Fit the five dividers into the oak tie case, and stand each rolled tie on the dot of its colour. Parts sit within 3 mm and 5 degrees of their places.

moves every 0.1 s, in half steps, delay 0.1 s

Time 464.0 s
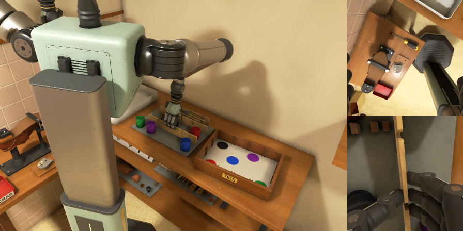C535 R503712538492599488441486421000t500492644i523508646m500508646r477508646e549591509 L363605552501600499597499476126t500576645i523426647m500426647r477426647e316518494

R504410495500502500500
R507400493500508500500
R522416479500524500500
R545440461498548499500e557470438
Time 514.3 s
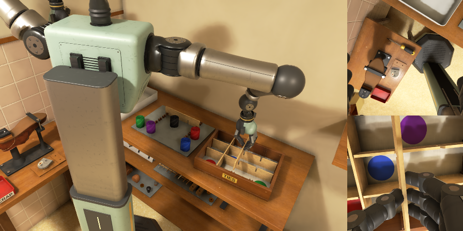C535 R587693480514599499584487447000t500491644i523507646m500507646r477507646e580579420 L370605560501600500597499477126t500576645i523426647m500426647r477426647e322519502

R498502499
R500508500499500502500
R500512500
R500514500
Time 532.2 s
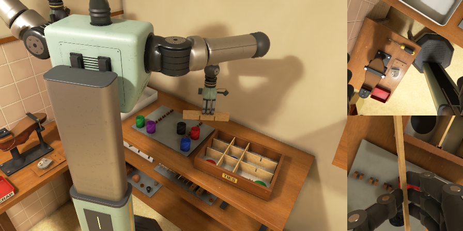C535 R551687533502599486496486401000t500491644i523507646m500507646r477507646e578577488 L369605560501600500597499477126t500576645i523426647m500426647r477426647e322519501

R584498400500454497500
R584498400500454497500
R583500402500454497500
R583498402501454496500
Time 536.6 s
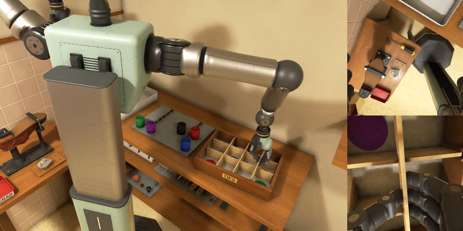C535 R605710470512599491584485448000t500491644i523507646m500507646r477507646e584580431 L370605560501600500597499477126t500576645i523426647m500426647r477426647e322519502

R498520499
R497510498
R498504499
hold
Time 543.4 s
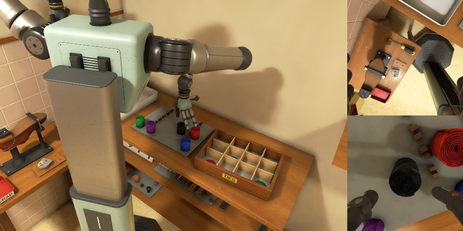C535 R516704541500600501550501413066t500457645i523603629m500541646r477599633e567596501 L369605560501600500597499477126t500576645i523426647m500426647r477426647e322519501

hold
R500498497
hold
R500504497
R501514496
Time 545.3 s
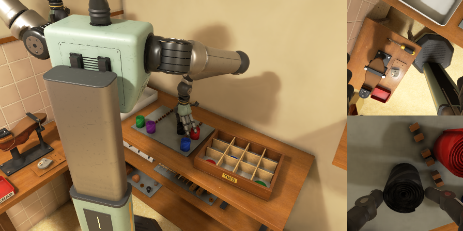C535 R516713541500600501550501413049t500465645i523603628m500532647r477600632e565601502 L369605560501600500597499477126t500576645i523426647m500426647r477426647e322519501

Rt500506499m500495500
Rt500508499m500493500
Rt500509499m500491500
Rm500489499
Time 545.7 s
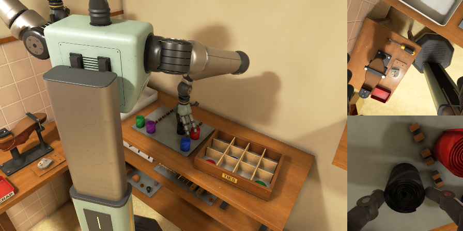C535 R516713541500600501550501413047t500467645i523604628m500532647r477601631e565601502 L369605560501600500597499477126t500576645i523426647m500426647r477426647e322519501

Rm500486497
hold
hold
R501488498
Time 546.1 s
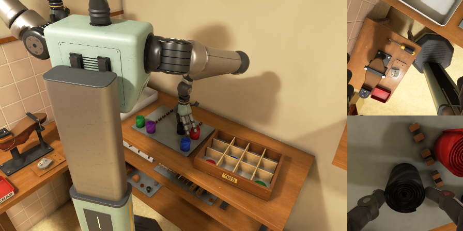C535 R516713541500600501550501413046t500467645i523604628m500531647r477601631e565601502 L369605560501600500597499477126t500576645i523426647m500426647r477426647e322519501

R501474498
R501450498
R500426497
R506412495
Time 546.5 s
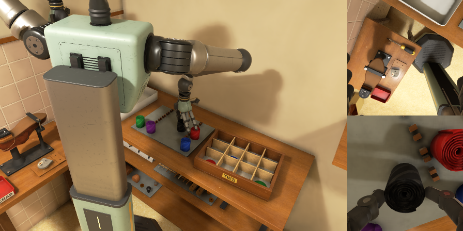C535 R517705541500600501550501413046t500467645i523604628m500531647r477601630e567598501 L369605560501600499597499477126t500576645i523426647m500426647r477426647e322519501

R518414488500502500500
R551438473500506500500e538458454
R586468459500508500500e549466425
R605490450499508502500e550476406
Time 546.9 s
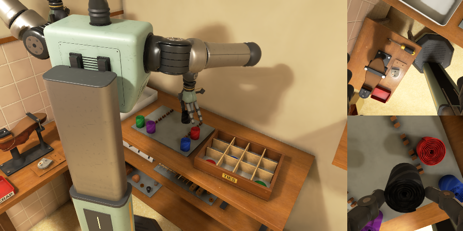C535 R524690537500600502548501412046t500467645i523604628m500531647r477601630e573589495 L369605560501600499597499477126t500576645i523426647m500426647r477426647e322519501

R610498446500508500500
R609498448500510500500
R607498447498510499500
R605498450500510500500
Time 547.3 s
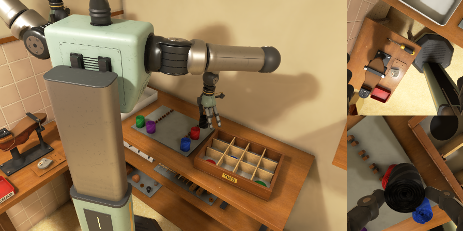C535 R547689526499600501541501409046t500467645i523604628m500531647r477601630e583584473 L370605560501600500597499477126t500576645i523426647m500426647r477426647e322519502

R602500450501510498500
R589510455500508497500
R572520465498506499500
R542524479
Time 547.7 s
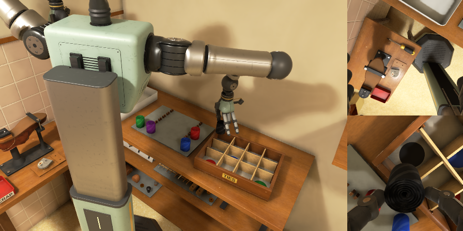C535 R568691516500600501535501406046t500467645i523604628m500531647r477601630e586582456 L369605559501600500597499477126t500576645i523426647m500426647r477426647e322519502

R516522492
R501514498501500498500
hold
hold
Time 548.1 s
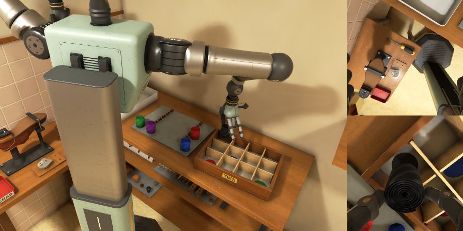C535 R572695514500600501535501406046t500467645i523604628m500531647r477601630e586583454 L370605560501600500597499477126t500576645i523426647m500426647r477426647e322519502

hold
hold
hold
hold
R496498499
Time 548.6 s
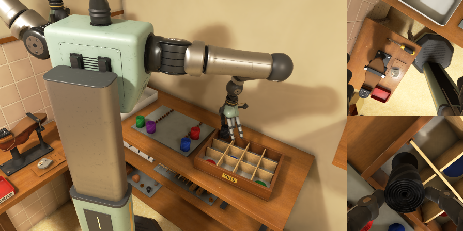C535 R572695514500600501535501406046t500467645i523604628m500531647r477601630e586583453 L370605560501600500597499477126t500576645i523426647m500426647r477426647e322519502

hold
hold
R500498497
hold
R500504497
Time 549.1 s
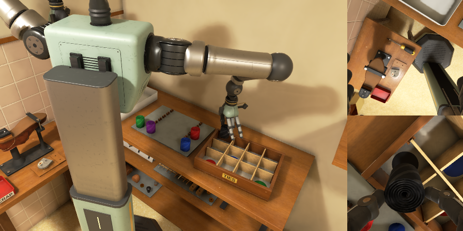C535 R571695514500600501535501406046t500467645i523604628m500531647r477601630e586583454 L369605560501600500597499477126t500576645i523426647m500426647r477426647e322519502

R500512500499500502500
R500524500
R499534502500500503500
R500540500
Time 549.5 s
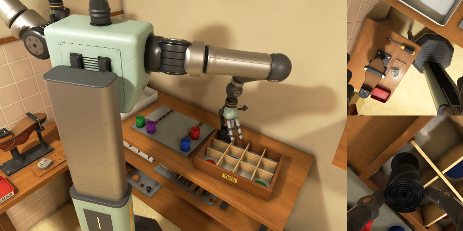C535 R571699514499600500535500406046t500467645i523604628m500531647r477601630e586584455 L369605560501600500597499477126t500576645i523426647m500426647r477426647e322519502

R500544497e497510525
R498542499e496514526
R500536500e495516524
R498528499
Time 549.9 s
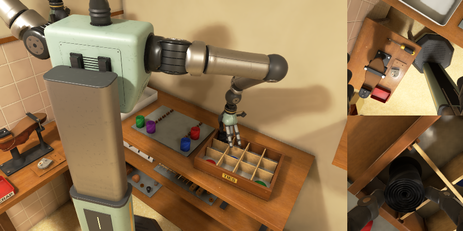C535 R571709515498600500535501406046t500467645i523604628m500531647r477601630e585587460 L370605560501600500597499477126t500576645i523426647m500426647r477426647e322519502

R498518499
R500508497
hold
hold
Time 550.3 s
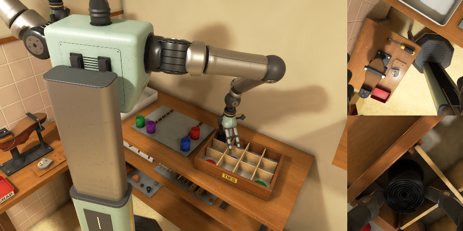C535 R571712515498600500535501406046t500467645i523604628m500531647r477601630e584588462 L369605560501600500597499477126t500576645i523426647m500426647r477426647e322519502

hold
R500500497
Rt500501500m500499500r500502498
Rt500501500m500500501r500501500
Rt500499500m500501500
Rr500501499
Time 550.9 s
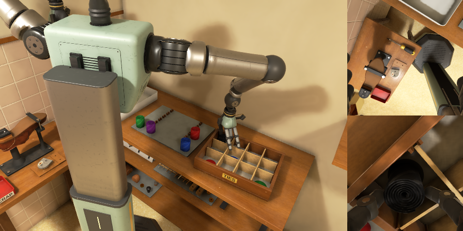C535 R571712515499600500535501406049t500466645i523604628m500532648r477601631e584588462 L369605560501600500597499477126t500576645i523426647m500426647r477426647e322519502

Rt500499500m500501500r500499501
Rt500499500m500501500r500498502
Rt500495500m500505500r500499501
Rm500504500r500501499
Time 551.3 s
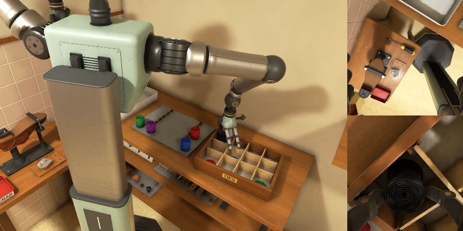C535 R572712515499600500535501406051t500465645i523604628m500533648r477600631e584588462 L369605560501600500597499477126t500576645i523426647m500426647r477426647e322519502

Rt500497500
Rt500500499m500501499
R498492499i500499501m500500499r500501499
R498480499r500501499
R494456501
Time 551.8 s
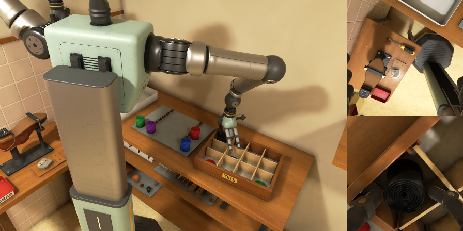C535 R571712515499600500535501406057t500462645i523603628m500536647r477601630e585588461 L369605560501600500597499477126t500576645i523426647m500426647r477426647e322519502

R489430505500502500500
R462432515500510500500
R421460532500518500500
R391484545500524500500
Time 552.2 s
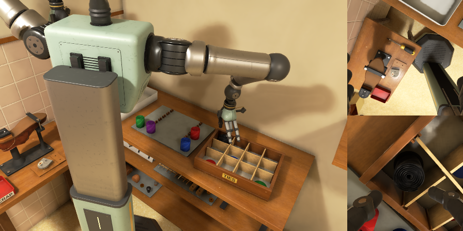C535 R568700516499600501531501405056t500462645i523603629m500536647r477602629e585585458 L370604560501600500597499477126t500576645i523426647m500426647r477426647e322519502

R381496550500526497500e482520590
R387504547500526497500e476520596
R402512540500524500500
R430520526500518500500
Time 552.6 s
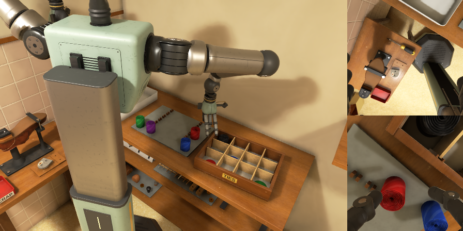C535 R545699527500600501514501401056t500462645i523603629m500536647r477602629e582588475 L369605560501600499597499477126t500576645i523426647m500426647r477426647e322519502

R463524510
R487520501
R498510499
hold
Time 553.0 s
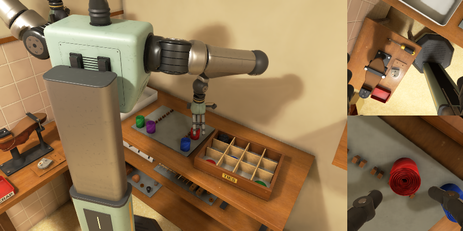C535 R535703531501600501506501400056t500462645i523603629m500536647r477602629e578593484 L369605560501600500597499476126t500576645i523426647m500426647r477426647e322519501

hold
hold
R500508497t500496500m500503500
R501520496t500495500m500505500
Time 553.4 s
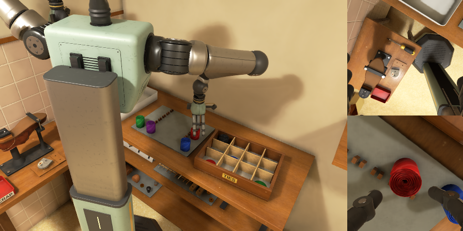C535 R535704531501600501506501400056t500462645i523603629m500536647r477602629e578593484 L369605560501600500597499477126t500576645i523426647m500426647r477426647e322519502

R501528496
R501530498
R500526500m500501500
R500522497
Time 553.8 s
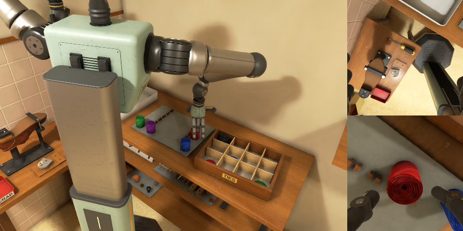C535 R535709531501600501506501400065t500458645i523603629m500541647r477602629e577596485 L369605560501600500597499477126t500576645i523426647m500426647r477426647e322519502

R500512497
hold
hold
hold
hold
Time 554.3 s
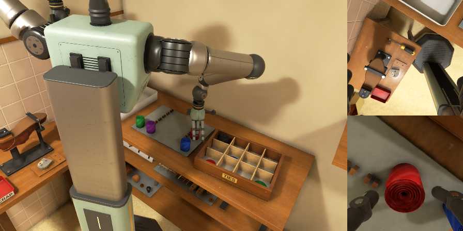C535 R535713531501600501506501400065t500458645i523603629m500541647r477602629e576597486 L369605560501600500597499477126t500576645i523426647m500426647r477426647e322519502

hold
R501498498
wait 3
Rt500509500i500501499m500489500r500501499
hold
Rm500490500
Rt500505500r500501499
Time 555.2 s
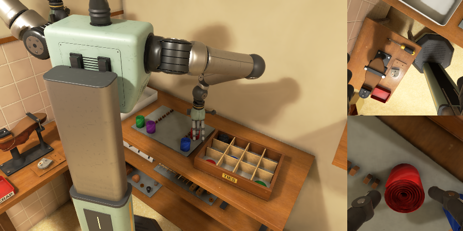C535 R535712531501600501506501400054t500462645i523603629m500534647r477603629e576597486 L369605560501600500597499477126t500576645i523426647m500426647r477426647e322519502

Rt500504500m500496500
Rt500507500m500495499
Rt500508500m500493499
Rt500510500m500491499
Rm500489498
Rt500509499m500486497
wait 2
R500488497
R500472497
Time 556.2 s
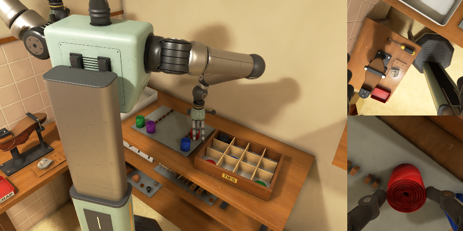C535 R535712531501600501506501400047t500468646i523604628m500532647r477604628e576597485 L369605560501600500597499477126t500576645i523426647m500426647r477426647e322519502

R500444500
R500422497500502500500
R503412485499510502500
R508414471500520500500e522454466
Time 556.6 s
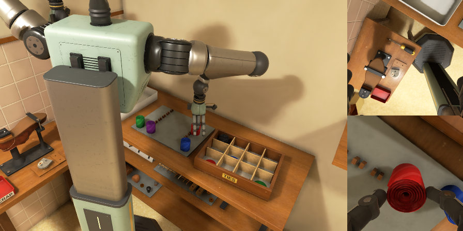C535 R535702531501600501505501400047t500468646i523604628m500532647r477604628e578592483 L369605560501600500597499477126t500576645i523426647m500426647r477426647e322519502

R515444444500542500500
R522476422500562500500
R525494410500570500500
R528498407500570500500
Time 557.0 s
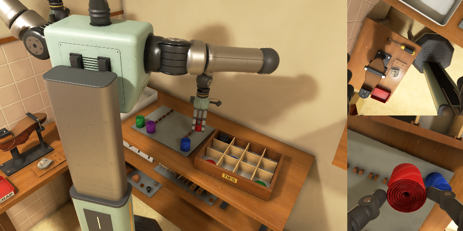C535 R538689520501600502476502403047t500468646i523604628m500532647r477604628e583586471 L369605560501600499597499476126t500576645i523426647m500426647r477426647e322519501

R528500407499572502500
R527500408499570502500
R525498410498570499500
R525500410498570499500
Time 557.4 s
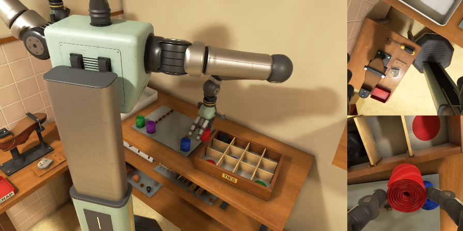C535 R544689500501600501430502429047t500468646i523604628m500532647r477604628e586583450 L369605560501600500597499477126t500576645i523426647m500426647r477426647e322519502

R525510414500566500500
R522518425500558500500
R512524452500536500500
R505524479500516500500
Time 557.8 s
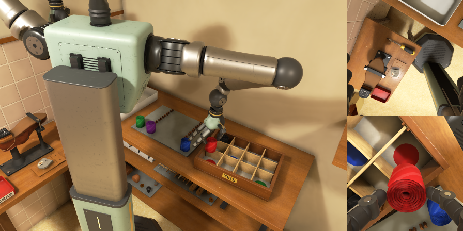C535 R549691482502600500405502470047t500468646i523604628m500532647r477604628e584578432 L369605560501600500597499477126t500576645i523426647m500426647r477426647e322519502

R501516496
R500504500
hold
hold
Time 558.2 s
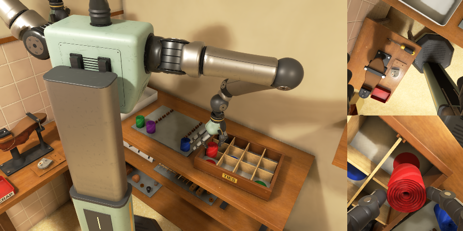C535 R550695480502600500403502477047t500468646i523604628m500532647r477604628e584578432 L370605560501600499597499477126t500576645i523426647m500426647r477426647e322519502

hold
hold
R498508499
R498520499501500498500
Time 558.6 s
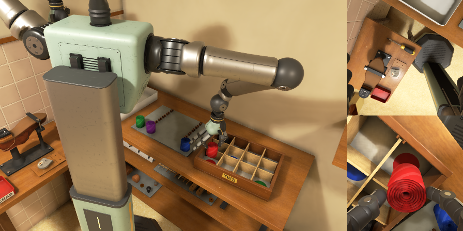C535 R550695479502600500403502477047t500468646i523604628m500532647r477604628e584578431 L369605559501600500597499477126t500576645i523426647m500426647r477426647e322519502

R498532499
R498538499501500498500
R498542499
R497544498501500498500
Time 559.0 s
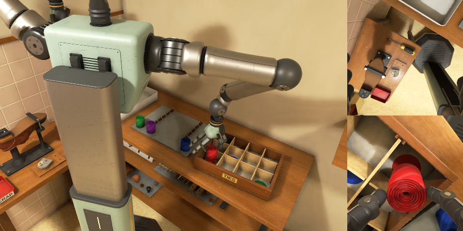C535 R550701480503600500403503477047t500468646i523604628m500532647r477604628e584581435 L369605560501600500597499477126t500576645i523426647m500426647r477426647e322519502

R497542498
R498536499
R500524497
R500514497
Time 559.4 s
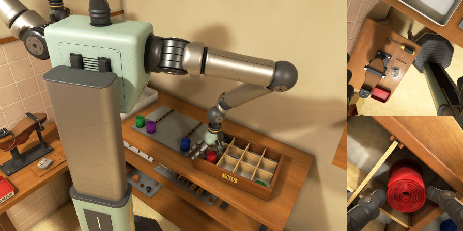C535 R549711480504600500403504477047t500468646i523604628m500532647r477604628e585585441 L369605560501600500597499477126t500576645i523426647m500426647r477426647e322519502

hold
Rt500499498m500496499
Rm500494499
Rt500500497m500493499
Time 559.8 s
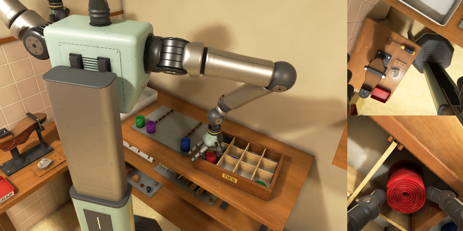C535 R549712479504600501403504477047t500467646i523604628m500532647r477604628e585585442 L369605560501600500597499477126t500576645i523426647m500426647r477426647e322519502

Rt500503497m500491499
R501498498t500505498m500490499
R501494498t500507500m500489500
hold
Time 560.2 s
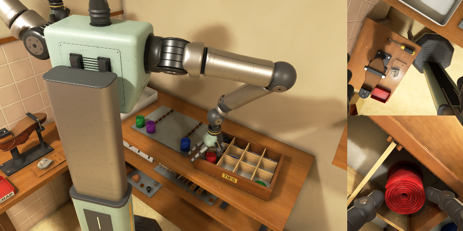C535 R549712479504600500403503477048t500465643i523604628m500530646r477604628e585586442 L369605560501600500597499477126t500576645i523426647m500426647r477426647e322519502

R500500500
R500504500m500499498
R498506499m500499497
R498506499m500500497
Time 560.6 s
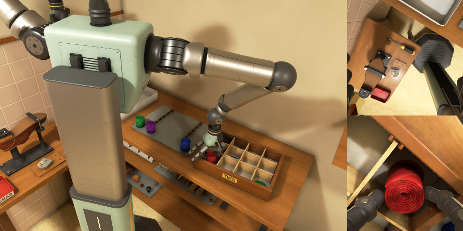C535 R550712480504600500403504477047t500465644i523604628m500530647r477604628e585586442 L369605560501600500597499477126t500576645i523426647m500426647r477426647e322519502

Rm500497497
Rm500495499
Rm500492501
Rt500504500m500498502
Rt500501500m500499500
R497502498t500499500m500501499
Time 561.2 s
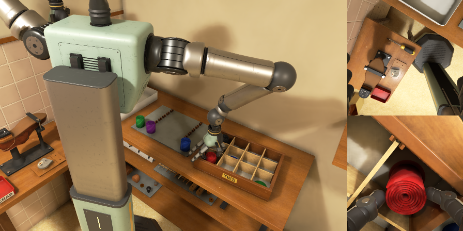C535 R550713480504600500403504477048t500466644i523604628m500532646r477604628e585586442 L369605560501600500597499477126t500576645i523426647m500426647r477426647e322519502

hold
Rt500499500m500501499
Rt500499500m500502500
R498496499
R498486499m500501500
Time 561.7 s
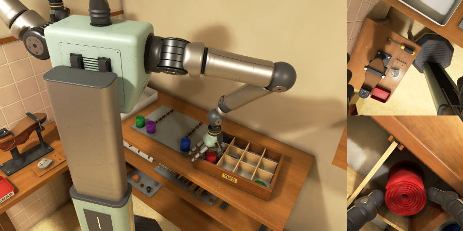C535 R550713480504600500403504477051t500465644i523604628m500534645r477604628e585586442 L369605560501600500597499477126t500576645i523426647m500426647r477426647e322519502

R498470499
R494446501m500499500
R484428508500502500500t500499500m500500501
R454442533500506500500t500498500i500499501m500501501r500499501
